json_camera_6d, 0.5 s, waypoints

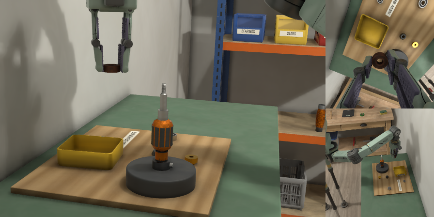R -94 -87 834, -2 97 24, 97 -4 25, 30. Camera 1160, 3 -97 -24
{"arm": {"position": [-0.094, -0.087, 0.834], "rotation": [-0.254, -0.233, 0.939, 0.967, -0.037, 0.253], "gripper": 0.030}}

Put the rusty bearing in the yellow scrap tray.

{"arm": {"position": [-0.137, 0.002, 0.887], "rotation": [-0.255, -0.243, 0.936, 0.966, -0.031, 0.255], "gripper": 0.020}}
